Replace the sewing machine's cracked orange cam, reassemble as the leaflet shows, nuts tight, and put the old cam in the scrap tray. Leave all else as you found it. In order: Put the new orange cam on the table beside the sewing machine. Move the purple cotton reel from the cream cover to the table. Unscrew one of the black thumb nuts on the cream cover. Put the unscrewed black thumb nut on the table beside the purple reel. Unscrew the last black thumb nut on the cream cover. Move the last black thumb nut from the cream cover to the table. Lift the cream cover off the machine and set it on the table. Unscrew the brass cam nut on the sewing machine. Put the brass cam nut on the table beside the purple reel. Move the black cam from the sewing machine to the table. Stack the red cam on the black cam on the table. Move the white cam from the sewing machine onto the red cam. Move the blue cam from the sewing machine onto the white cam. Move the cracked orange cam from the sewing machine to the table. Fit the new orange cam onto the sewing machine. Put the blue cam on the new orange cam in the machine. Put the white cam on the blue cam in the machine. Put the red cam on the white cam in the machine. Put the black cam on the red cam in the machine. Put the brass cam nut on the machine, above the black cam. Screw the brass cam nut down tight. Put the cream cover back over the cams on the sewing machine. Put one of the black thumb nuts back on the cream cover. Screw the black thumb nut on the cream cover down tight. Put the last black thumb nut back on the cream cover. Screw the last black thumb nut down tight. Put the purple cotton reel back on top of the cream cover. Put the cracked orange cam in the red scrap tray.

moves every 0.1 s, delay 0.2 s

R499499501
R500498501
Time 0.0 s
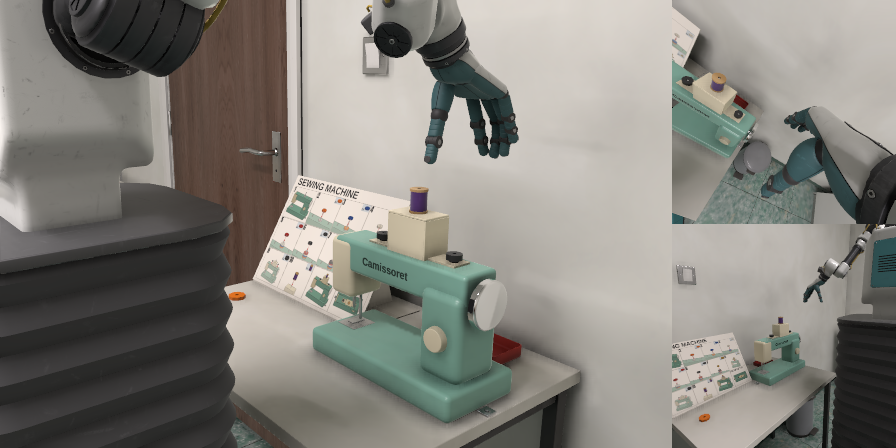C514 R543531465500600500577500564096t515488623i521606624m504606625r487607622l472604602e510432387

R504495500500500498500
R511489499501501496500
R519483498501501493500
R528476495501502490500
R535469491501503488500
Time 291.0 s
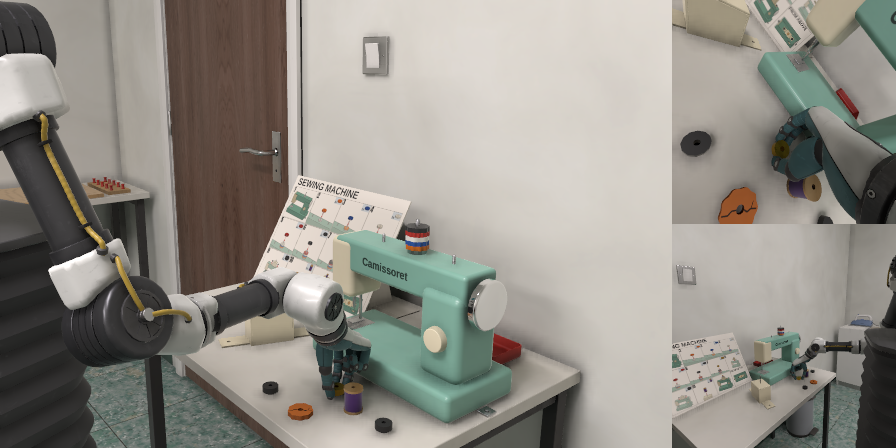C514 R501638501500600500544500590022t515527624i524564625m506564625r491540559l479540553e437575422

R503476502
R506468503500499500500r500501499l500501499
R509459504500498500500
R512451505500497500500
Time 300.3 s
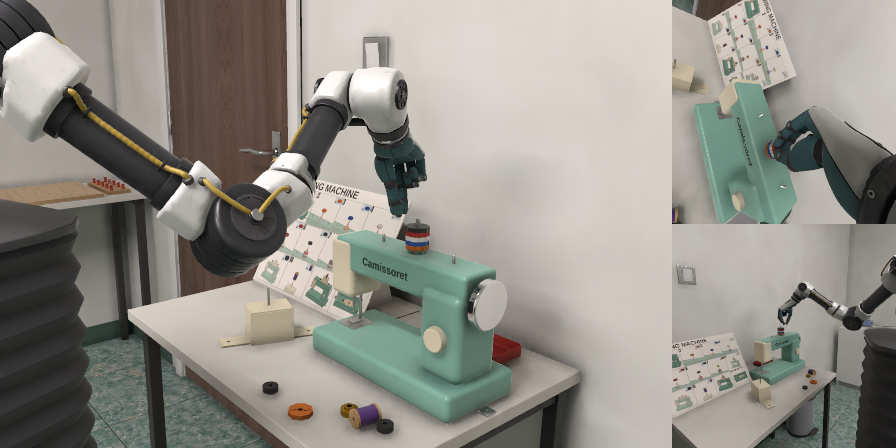C514 R526561514519598498518499598000t515541625i524553626m507554626r490540566l479539559e470552438

Rt500499500i501507502m499495495
Rt500480503i500525504m498488482
Rt499468503i498537502m499488465l500500501
Rt498461501i492543497m500494461r500500501
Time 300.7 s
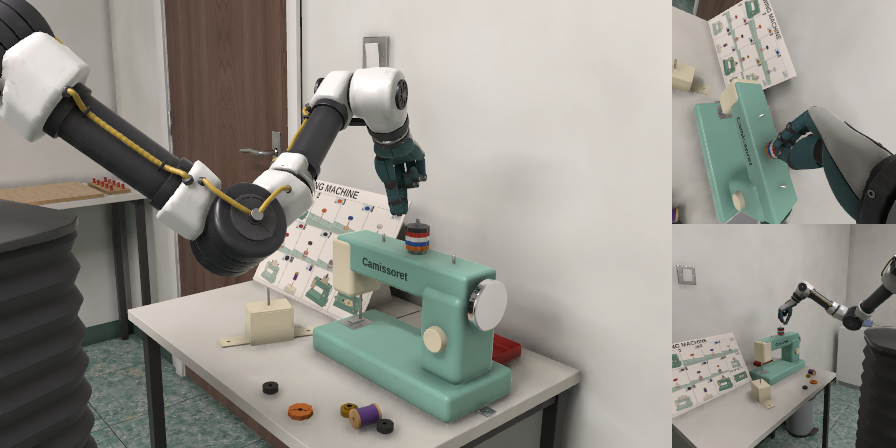C514 R527561514519598497518499598000t515542625i524555627m506550623r490540565l479539558e470551438

Rt500463497i494530496m501502471
Rt501474495i494518495
Rm501501495
Rm501502496
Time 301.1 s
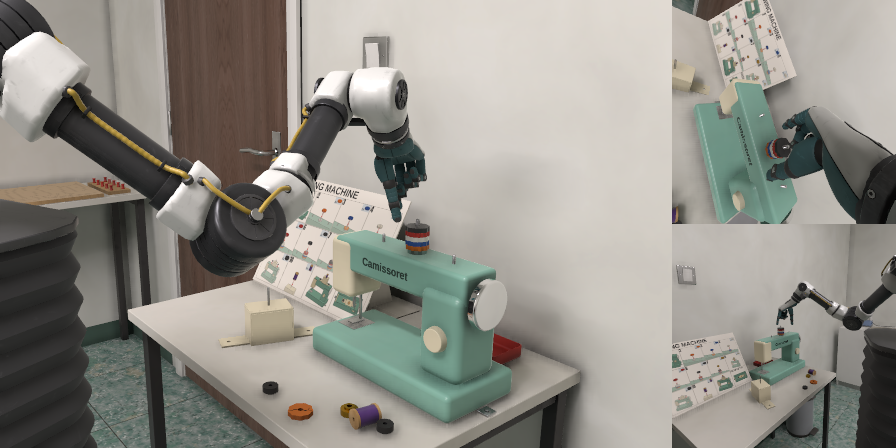C514 R526561514519598497518499598059t514497626i518602625m505542579r490540566l479539559e470551438

Ri499503499
Rt500499500m500501498
hold
hold
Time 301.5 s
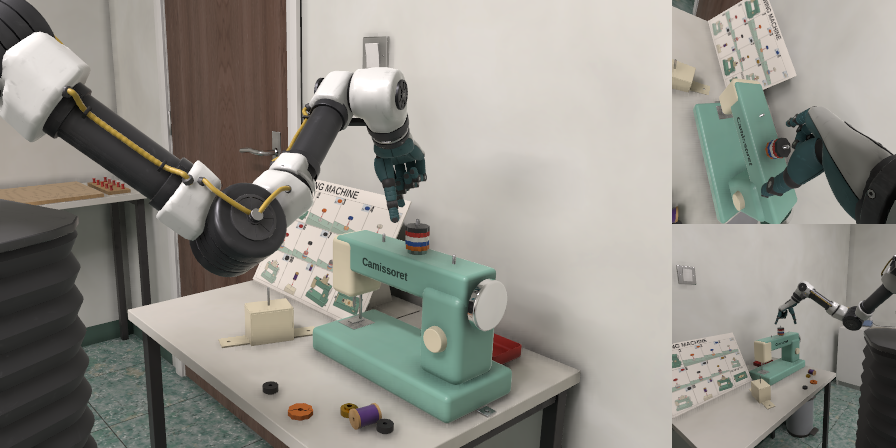C514 R527561514519598497518499598071t515488623i515604624m506544574r490540566l479539559e470551438

R495501497500500499500t500512502i500493502
R491506493500501498500i500489502
R484514487499503497500t500513501i500489501
R478522482499505495500t500510500i500488500
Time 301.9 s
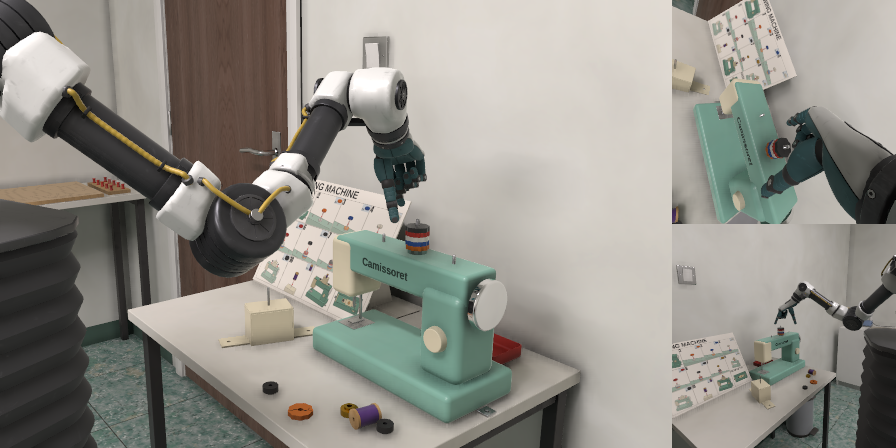C514 R526562513519598498518499598064t515494624i515602625m506543574r490540566l479539559e469553435

R474530478498508493500t500509500i500490500
R474535476497510491500t500510500i500489500
R478539478496511489500t500510500i500489500
R484540481495512488500t500509500i500495500
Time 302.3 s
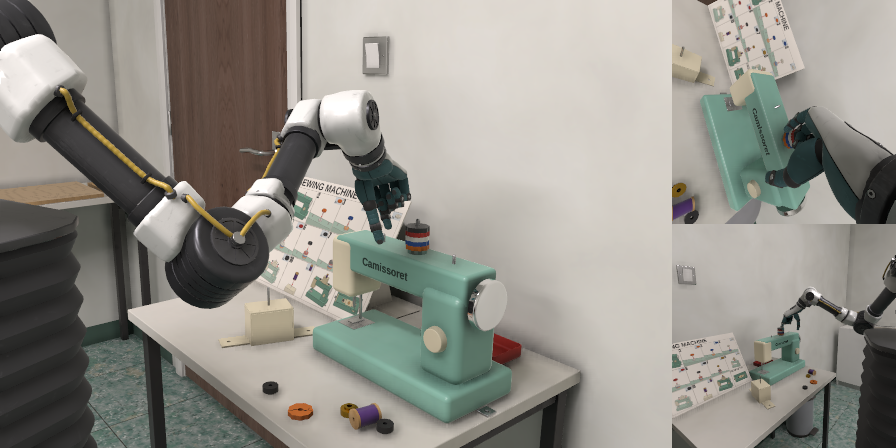C514 R518573505527596493527499596043t515507625i515587626m506543574r490540566l479539559e460561422

R488541484494513488500t500502500i500495500
R491540486494513488500t500501500
R493539488493513488500t500498500i500499500
R493539489492513488500t500504499i500495499m500500499r500500499
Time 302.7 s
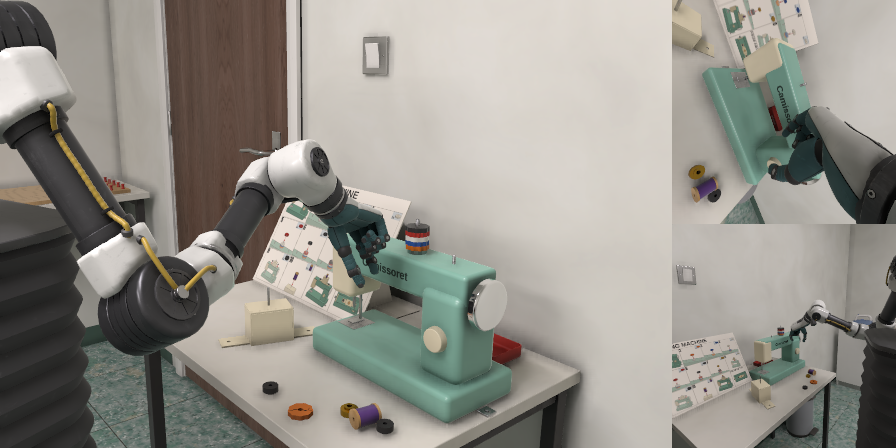C514 R512592496542589480546499589031t515515625i515578626m506543574r490540566l479539559e440574421

R493539491492513489500t500503500i500499500m500501500r500500501
R493540491492513489500t500505499i500494499m500500499r500500499
R492542491491513489500t500501500i500502500m500500501r500500501
R491544491491512490500t500499500
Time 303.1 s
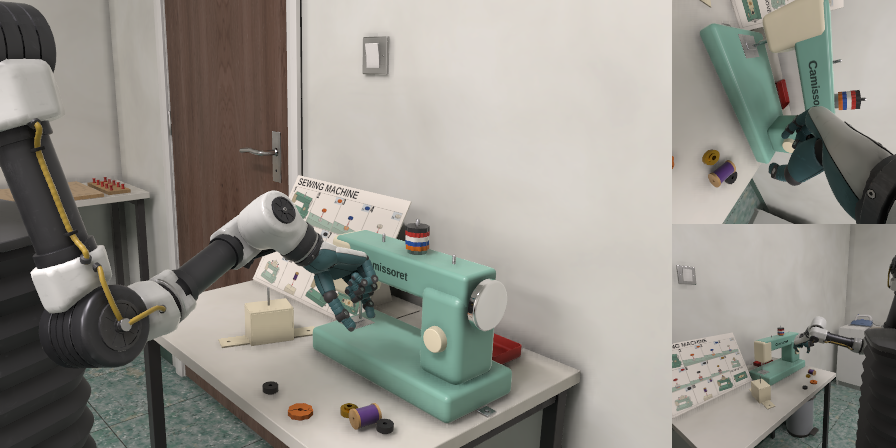C514 R510606491549580464560500580027t515517625i515575625m506544574r490540566l479539559e424579428

R491542492492510491500
R491538493493508493500t500499500
R493528495495505496500
R496517497497503498500
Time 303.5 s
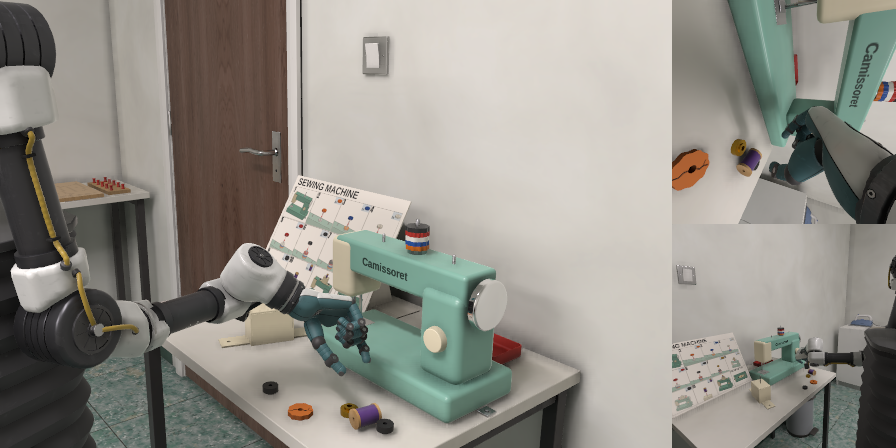C514 R506624487551568447572500569027t515517624i515576625m506544575r490540566l479539559e417581433

R498506499
R499501500
hold
hold
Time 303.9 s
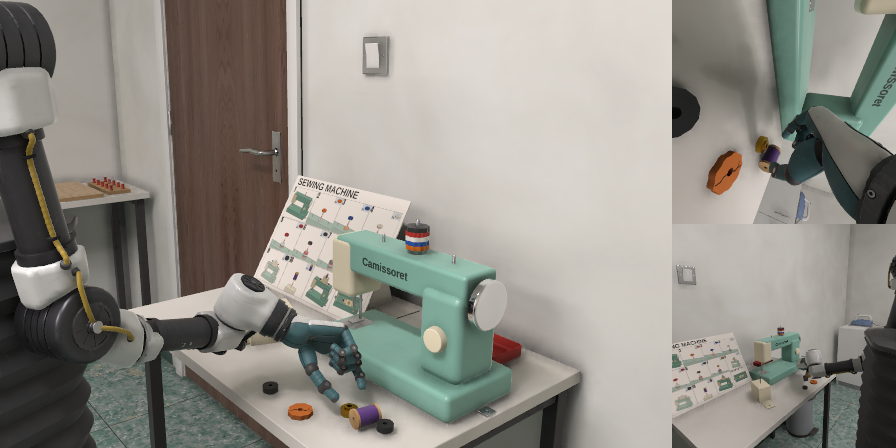C514 R505631486551564442575500566028t515517624i515577625m506544575r490540566l479539559e417581435

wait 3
R500498500
R500498500500501499500
hold
R499499500500500500500
hold
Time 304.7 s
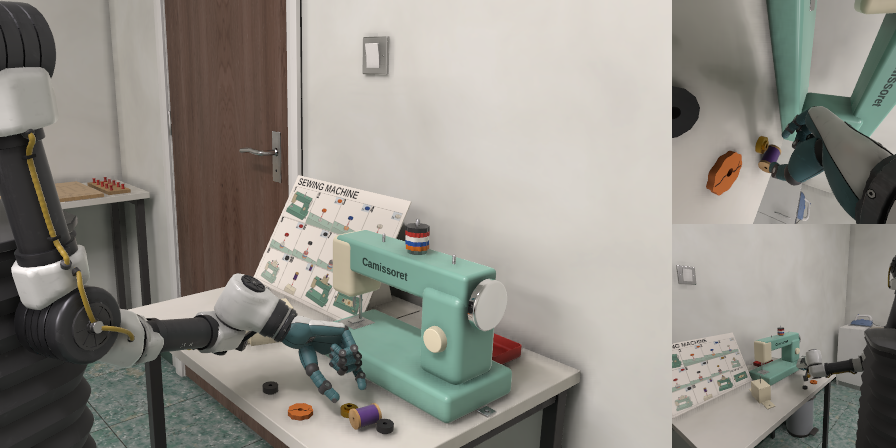C514 R505630485551564442575500566028t515517624i515577625m506544575r490540566l479539559e417581435

hold
R499503500
R500508500
R500514500
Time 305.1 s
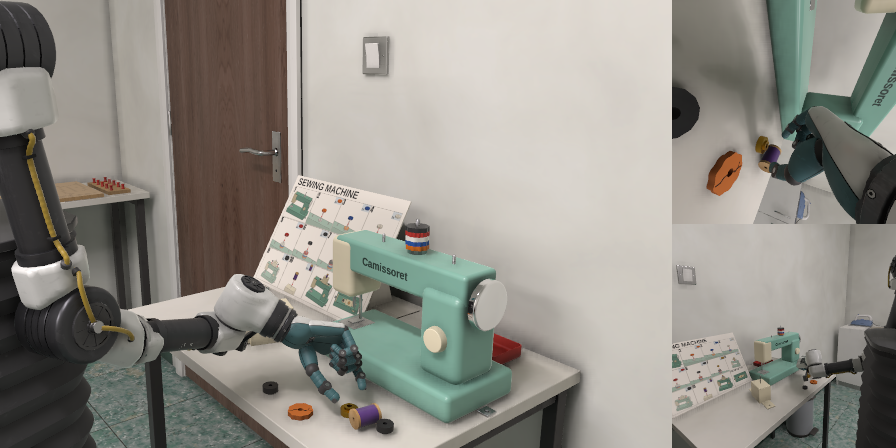C514 R505631485551564442575500566028t515517624i515577625m506544575r490540566l479539559e417581435

R500516501
R500513501
R500507501
R499503500
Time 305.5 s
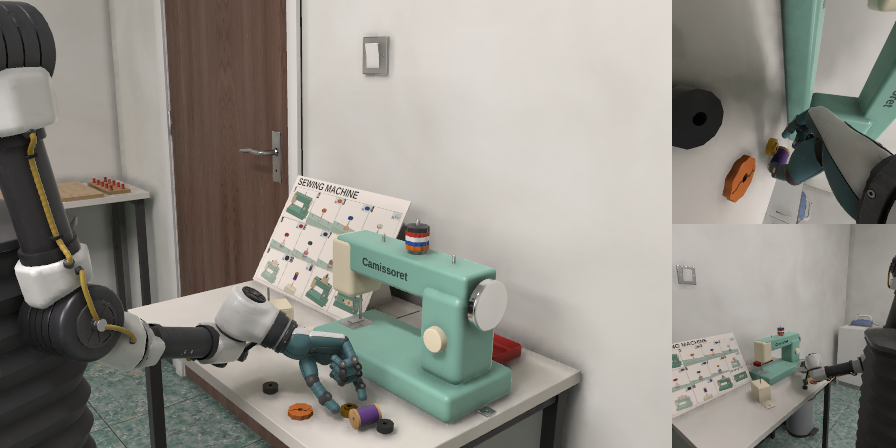C514 R506637485551564442575500566028t515517624i515577625m506544575r490540566l479539559e418580437

hold
hold
R499501500
R499502500i500499500
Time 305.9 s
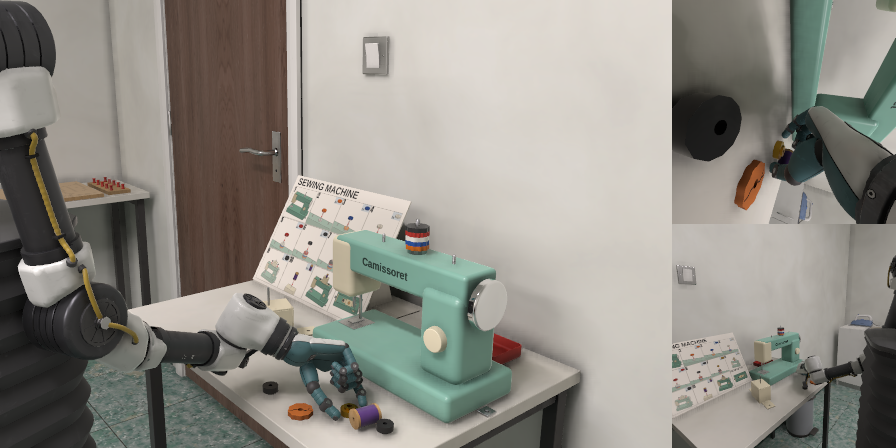C514 R506639486551564442575500566027t514518624i515577625m506544575r490540566l479539559e418580437

hold
R499502499
Rt502499500
Ri501499501
Rt503500500
Rt502505500i501495500
R500500499i501494500
hold
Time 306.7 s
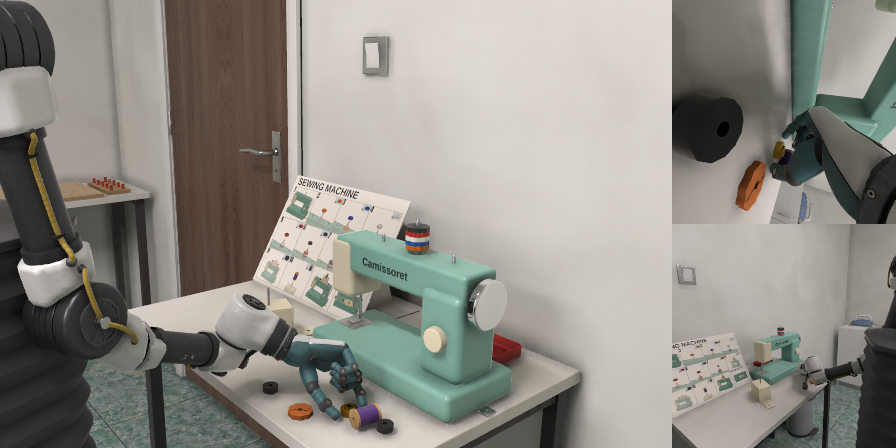C514 R506639486551564443575499566027t514517624i514576626m506544575r490540566l479539559e418580437

Rt501504500i500494500
R499500499t501504500i500493500
hold
Rt501504500i501492499
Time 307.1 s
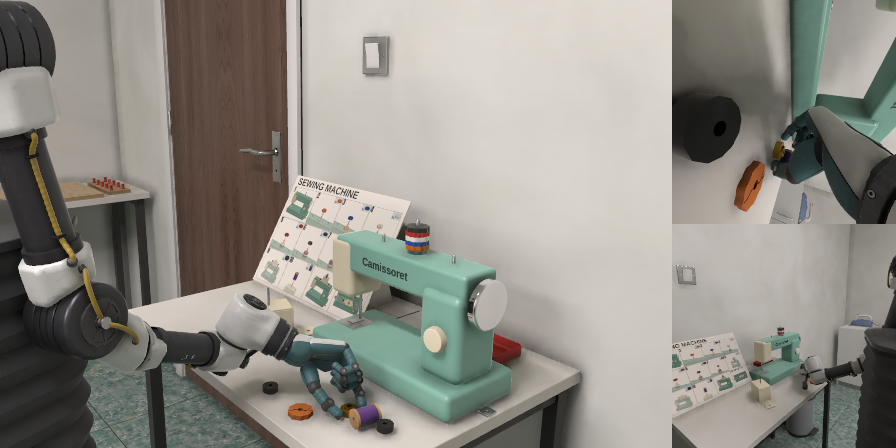C514 R506639486551564442575500566020t514522624i514571626m506544575r490540566l479539559e418580437

Rt501504500i501492499
Rt501504500
Rt501500500i500498500
Rt501507499i501492498m500500499r500500499l500500499
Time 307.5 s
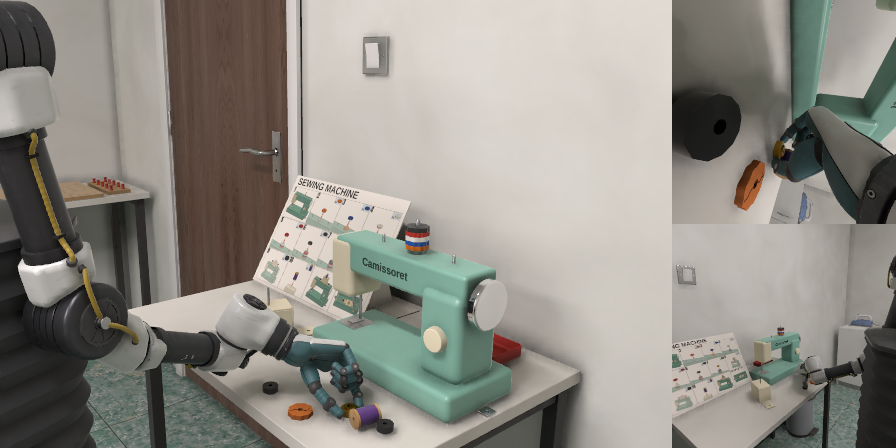C514 R506639486551564442575500566015t514525624i515566626m506544574r490540566l478539559e418580437

Rt502515496i503485495m500500497r500500497l500500497
Rt503520494i504479493l501500497
Rm500500497r500500497
Rt502519494i503480493m500500497r500500497l501501498
R498500500m500500497r500500497l501501498
R497496502501500501500m500500497r500500497l500500498
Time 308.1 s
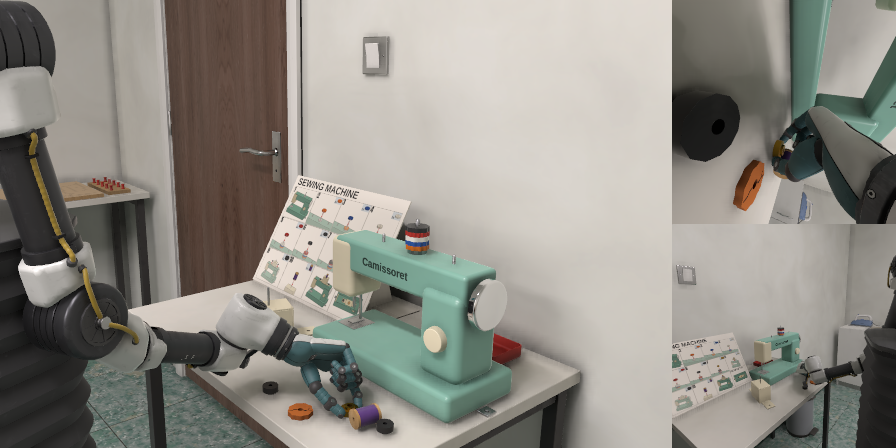C514 R506638485551564442575500566012t515527624i516565625m506544571r490540563l479540556e418580437

R496491504503501502500m500500497r500500497l500500498
R496487508505501504500t502516496i503483495m500500497l500500498
R495487510507502506500t501510498i502488497m500500497r500501497l500501498
R495489509509502508500t501508499i502490498m500500497l500501498
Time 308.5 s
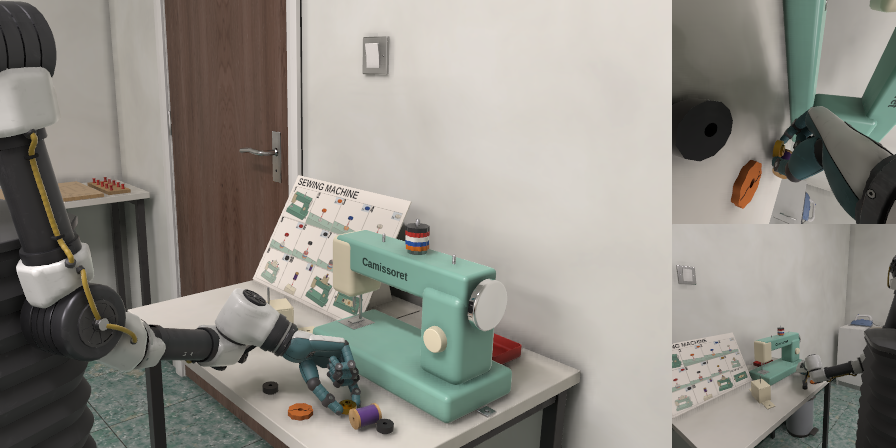C514 R505636487548568445576500566013t515527624i515565625m507544567r490540559l479540553e417580437

R497492507511503509500i501490498m500500497
R498495505512504510500t501509498i501491498m500501498r499501499l500501499
R499496505512504510500
R499496505513504510500
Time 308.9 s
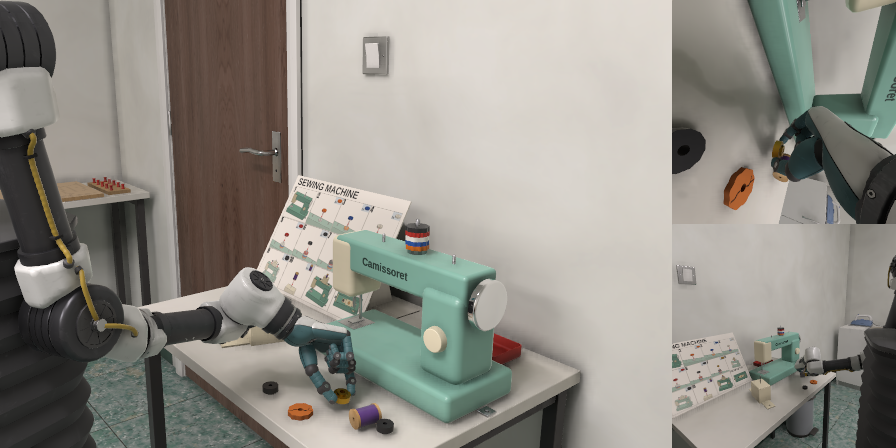C514 R503634491535583456579500562014t515525624i515565626m507544563r490541557l478541551e418580436

R498496505513504509500r500502499
R498496504513504509500
R498497504514503509500
R498497504514503509500
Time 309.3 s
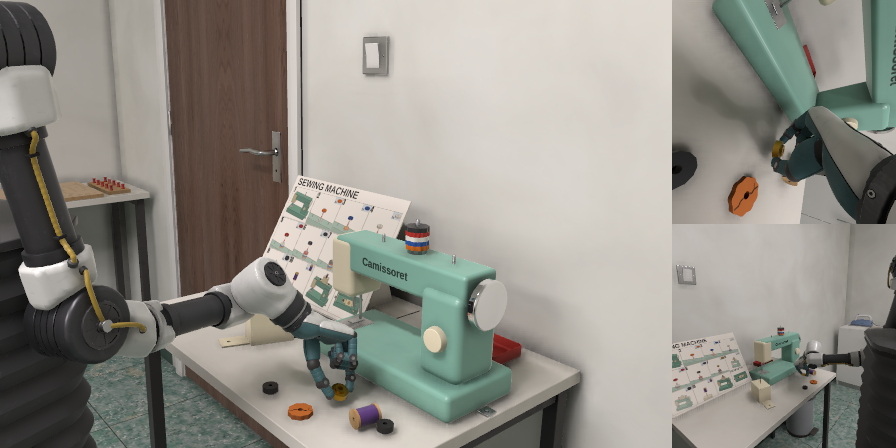C514 R502634493522592469582500558014t515525624i515565626m507545563r490543556l478542551e421580433

R498497504513504509500
R499496504514504509500
R499497504514504509500
R498498503514504508500t500510498i501490497
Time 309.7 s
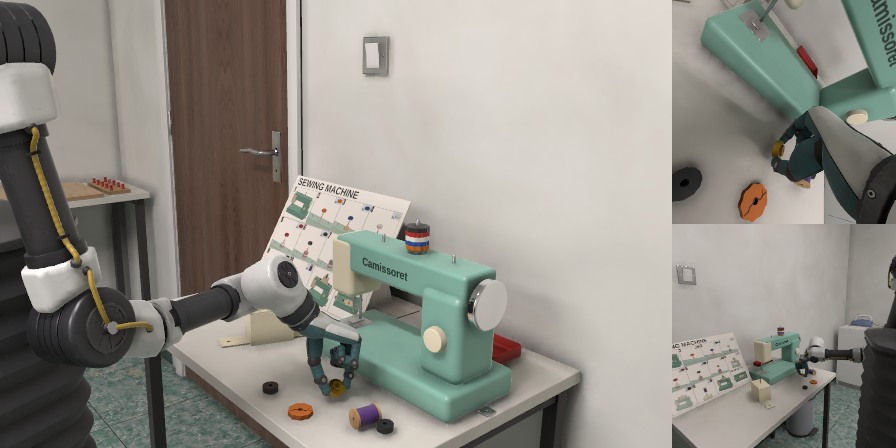C514 R501633495508599487585500553014t515525624i515565626m507545563r490543556l478542551e424579428

R498498503514504508500i501491497
R498497504515504508500
R498498503514503508500
R498499503514503508500
